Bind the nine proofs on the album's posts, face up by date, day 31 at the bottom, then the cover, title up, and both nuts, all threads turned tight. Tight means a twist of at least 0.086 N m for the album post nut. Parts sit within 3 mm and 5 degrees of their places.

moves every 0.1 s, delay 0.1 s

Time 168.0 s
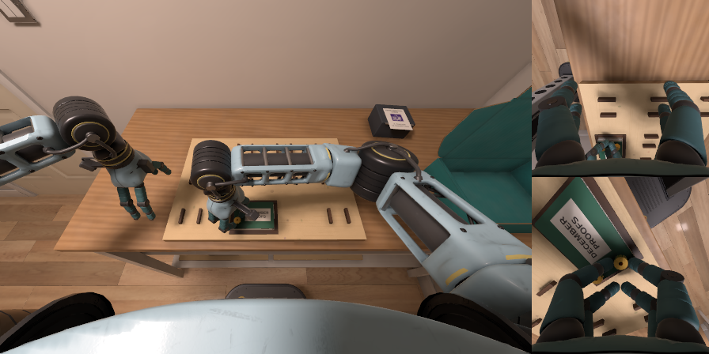C556 R475621300500600501452501412022t519482630i519520631m481511628r481489628e551572301 L426608312500600500502500600112t519565631i519435631m481434631r481565631e373551256 E500556

R499498487500430500500m500508503r500492503
R502499487499429500500
R504499488499428499500m500503501r500497501
R506499489499428499500m500502500r500498500
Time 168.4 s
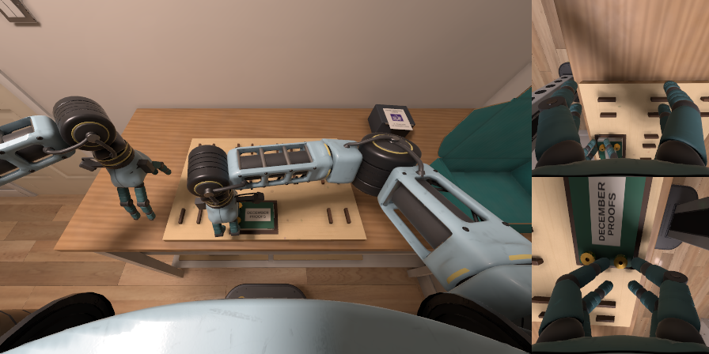C556 R475621296500600500529500404027t519479631i519522631m481520631r481480631e551568303 L426608312500600500502500600112t519565631i519435631m481434631r481565631e374551256 E500556

R508499490500428500500
R510500492500428500500
R512500494500428500500
R513500496499428499500
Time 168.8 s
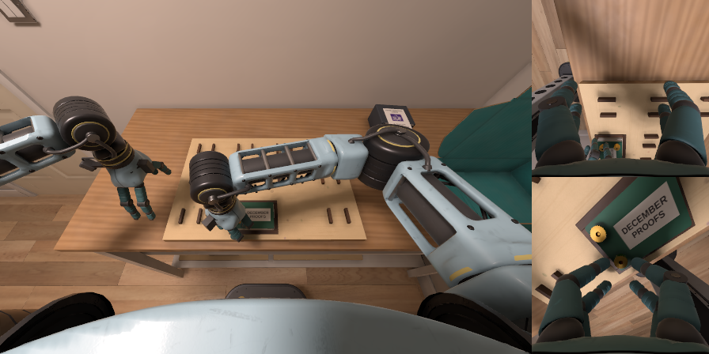C556 R477620293500600501591500458027t519479631i519522631m481521631r481479631e553564304 L426608312500600500502500600112t519565631i519435631m481434631r481565631e374551256 E500556

R513499498499428500500
R512499501499428499500
R512499503500428500500
R510500505500428500500
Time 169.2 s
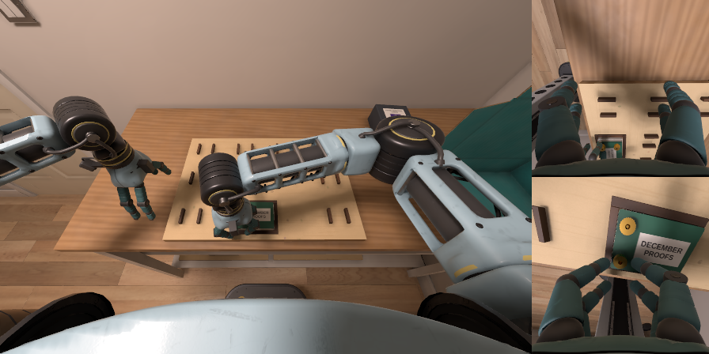C556 R481620293500600500592499540027t519479631i519522631m481521631r481479631e557560304 L426608312500600500502500600112t519565631i519435631m481434631r481565631e373551256 E500556

R509499507500428500500
R507500509499428499500
R506500510499428499500
R503501511499428500500
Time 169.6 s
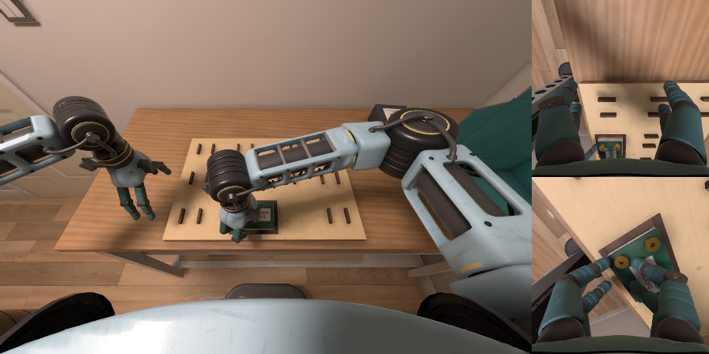C556 R484620296501600501532499595027t519479631i519522631m481521631r481479631e559557305 L426608312500600500502500600112t519565631i519435631m481434631r481565631e373551256 E500556

R500501510500432500500
R500501507500452500500
R500500503500474500500
R501500500500491500500
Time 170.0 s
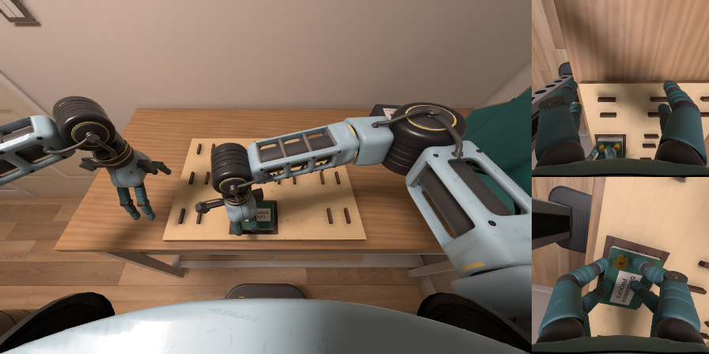C556 R484621299500600500463500593027t519479631i519522631m481521631r481479631e559556305 L426608312500600500502500600112t519565631i519435631m481434631r481565631e373551256 E500556

hold
hold
hold
Rt500505500i500495500m500495500r500505500
R500499499500499500500
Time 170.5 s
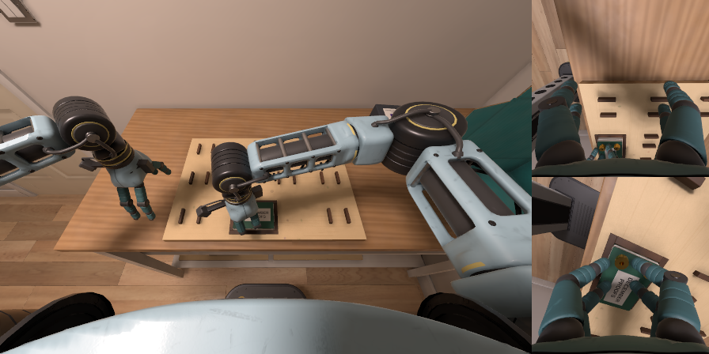C556 R484621299500600500459500591026t519479631i519522631m481521631r481479631e560556305 L426608312500600500502500600112t519565631i519435631m481434631r481565631e373551256 E500556

Rt500505500
R500500499500500500500t500505500i500495500m500495500r500505500
R501500499500502500500i500495500m500495500r500505500
R501500498500506500500t500501500i500499500m500499500r500501500
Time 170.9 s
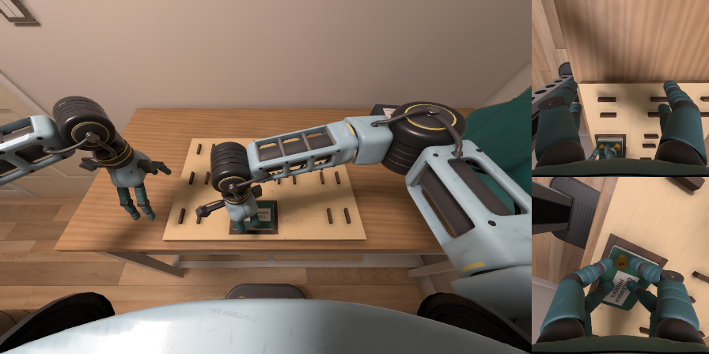C556 R484621299501600500459500591015t519485631i519517631m481516631r481484631e559556305 L426608312500600500502500600112t519565631i519435631m481434631r481565631e373551256 E500556

R502500495500524500500t500506497i500489495m500490496r500510496
R502500492501545500500t500513494i500479490m500482491r500518491
R501500489501562501500t500514493i500477489m500480490r500520490e501510499
R500500488501569501500t500515494i500477490
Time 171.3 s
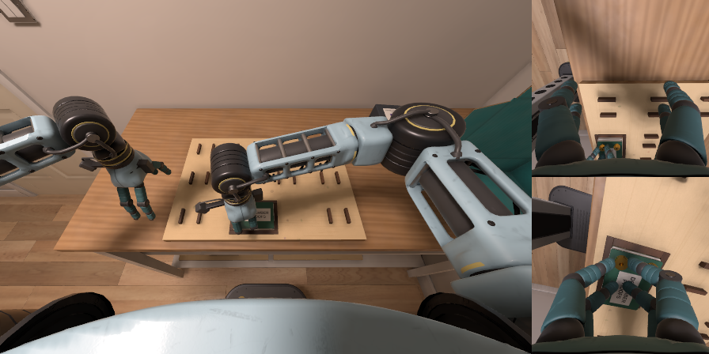C556 R484621298501600500490500599012t519487630i519515630m481506627r481494627e559557305 L426608312500600500502500600112t519565631i519435631m481434631r481565631e373551256 E500556

R497500488500571501500t500514494
R495500490500572500500t500514494i500476489m500487493r500513493
R493500491500572500500i500477489
R491500493501572500500
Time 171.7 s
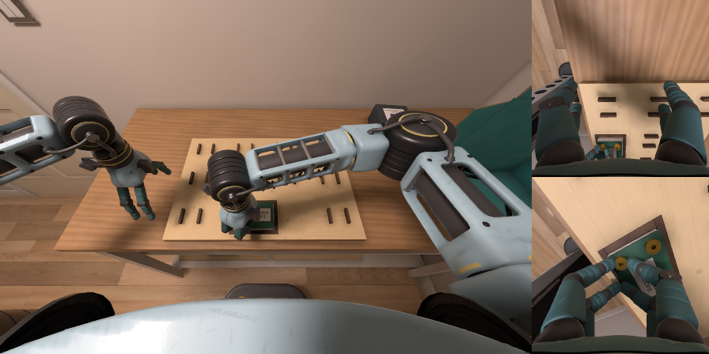C556 R483621294500600500566500575011t519487630i519515631m481506627r481494627e558561304 L426608312500600500502500600112t519565631i519435631m481434631r481565631e373551256 E500556

R490500495501572500500
R489500497501572501500i500478490m500488494r500512494
R489500499501573501500
R489500502501572501500
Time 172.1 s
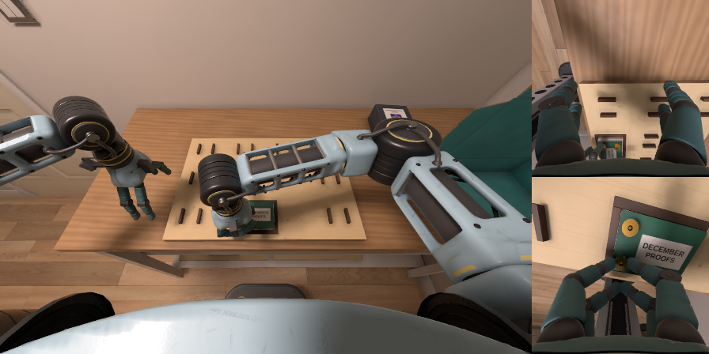C556 R479621293501600500600499502011t519488630i519515631m481506627r481494627e554564304 L426608312500600500502500600112t519565631i519435631m481434631r481565631e373551256 E500556

R490499504500572501500
R491499506500572501500t500513494m500489494r500511494
R494500508500572501500t500513495
R496500509501572500500i500479490m500489495r500511495e495513496
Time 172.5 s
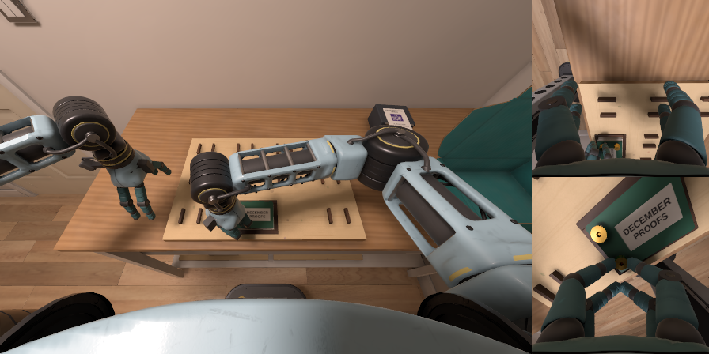C556 R476621294500600500568500426011t519487630i519515631m481506627r481494627e551567303 L426608312500600500502500600112t519565631i519435631m481434631r481565631e374551256 E500556

R498500510501572500500
R500500510501572500500
R503500510501572500500
R505500509501568500500t500512495i500481491m500491495r500509495
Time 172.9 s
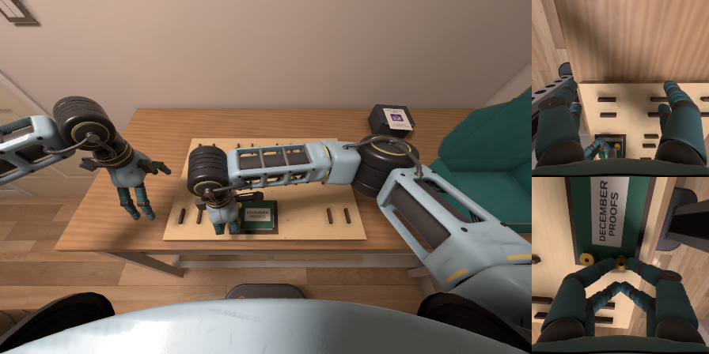C556 R475621298500600500491500400011t519487630i519515631m481506628r481494628e551571301 L426608312500600500502500600112t519565631i519435631m481434631r481565631e374551256 E500556

R504499506501549501500t500511496i500482493m500492496r500508496
hold
R502499500500509500500t500510496i500483493m500493496
R501500499500502500500m500493497r500507497
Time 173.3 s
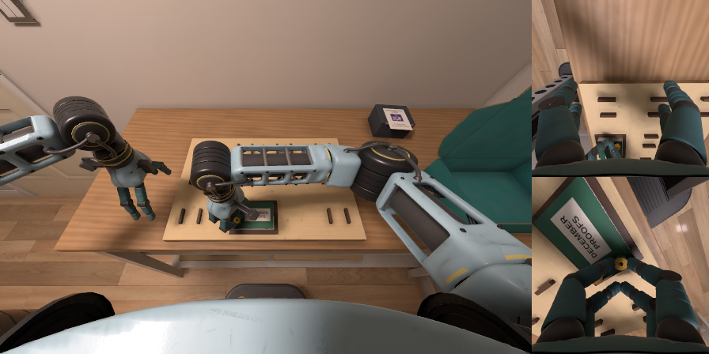C556 R476621300500600501442501419012t519487631i519515631m481506628r481494628e552573301 L426608312500600500502500600112t519565631i519435631m481434631r481565631e373551256 E500556

R501500499i500484493m500494497r500506497
hold
Rt500505498i500492497m500497498r500503498
R501500499500501500500t500499500i500500501m500499500r500501500
Rt500498500i500502500m500502500r500498500
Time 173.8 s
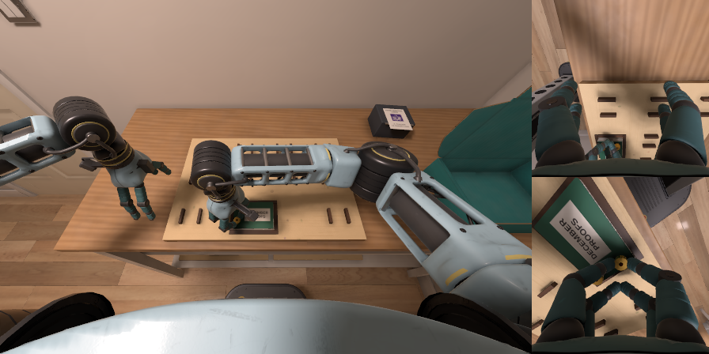C556 R476621300500600501441501419013t518487631i519516631m481506628r481494628e552573301 L426608312500600500502500600112t519565631i519435631m481434631r481565631e373551256 E500556

R501499499500500500500t500496500i500504500m500504500r500496500
R500498497500487500500t500493500i500507499m500509501r500491501
R498497494500464500500t500493500m500511502r500489502
R497497491500444500500t500496500i500503500m500510502r500490502
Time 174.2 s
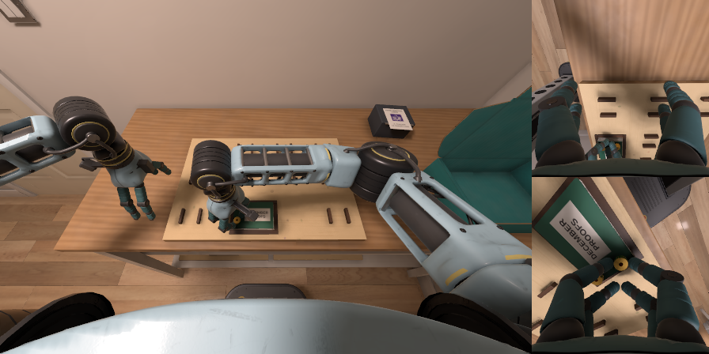C556 R476621300501600500446501416023t518481631i519520631m481512629r481488629e551572301 L426608312500600500502500600112t519565631i519435631m481434631r481565631e373551256 E500556

R498497489500432500500m500507502r500493502
R500498487500429500500i500499500r500495501
R503499487500428500500i500499500m500503501r500497501
R506500488499428499500
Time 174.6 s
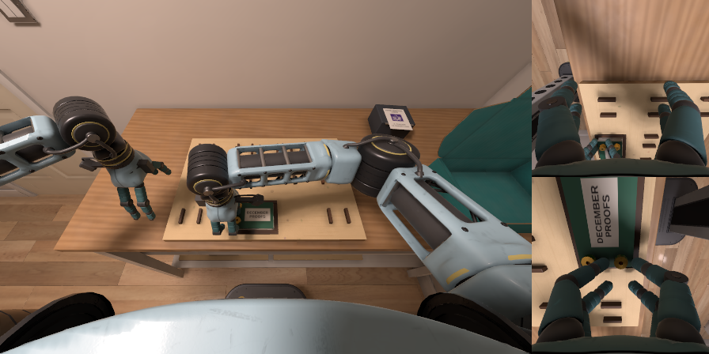C556 R475620297500600501519501402028t519478631i519522631m481520631r481480631e551568302 L426608312500600500502500600112t519565631i519435631m481434631r481565631e374551256 E500556

R508500490499428499500
R509500491499428499500
R510499493499428500500
R512499495499428500500
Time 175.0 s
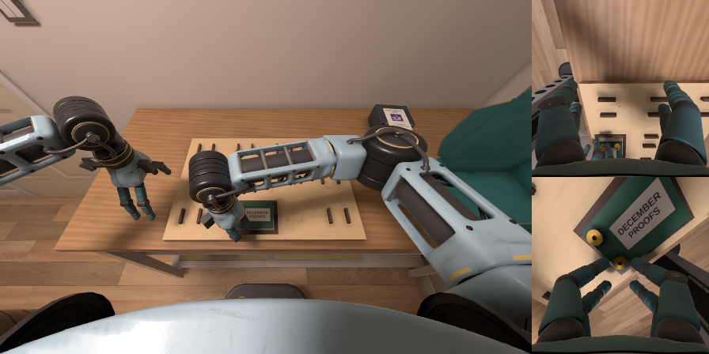C556 R477621294501600501586500449027t519478631i519522631m481521631r481479631e553564303 L426608312500600500502500600112t519565631i519435631m481434631r481565631e374551256 E500556

R513499497500429500500
R513499499500429500500
R512500502500428500500
R511500504499428499500e510495501
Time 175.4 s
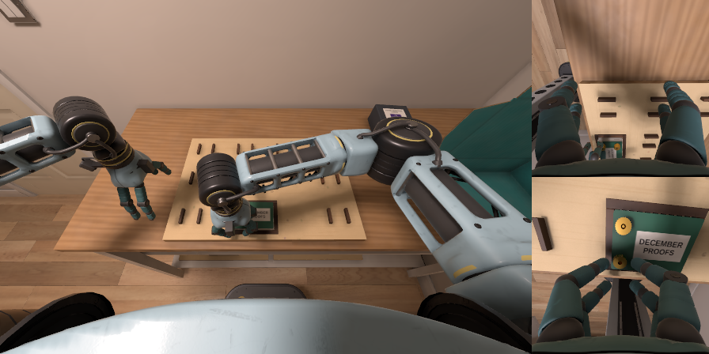C556 R481620293500600501596499529027t519478631i519522631m481521631r481479631e556561304 L426608312500600500502500600112t519565631i519435631m481434631r481565631e373551256 E500556

R510500507499428499500
R508499508499428499500
R506499510500428500500
R504500510499428500500
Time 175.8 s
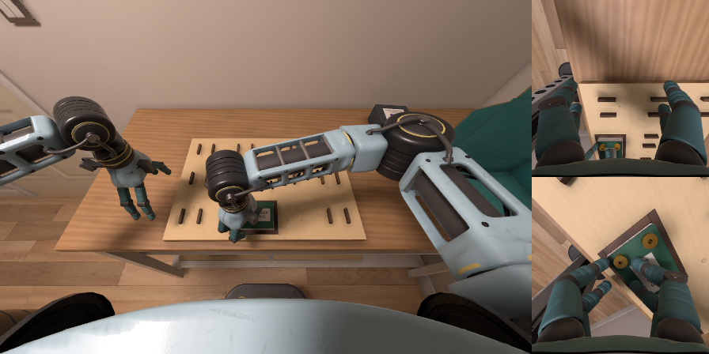C556 R484621295501600500542499591027t519478631i519522631m481521631r481479631e559559304 L426608312500600500502500600112t519565631i519435631m481434631r481565631e373551256 E500556

R502501510500428500500
R500502509500440500500
R500501505500463500500
hold
